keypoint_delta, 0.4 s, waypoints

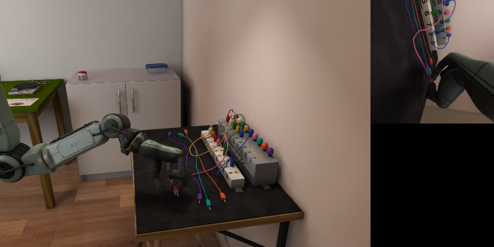R -24 486 675, 29 74 -61, 94 -11 31, 0, tips 22 43 128, 26 68 131, 8 54 75, -14 51 68. Base. Camera 529, 0 38 93, 100 0 0

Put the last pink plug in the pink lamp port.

R534453517492529538493524530t502511495i502488492m500500500r500502499
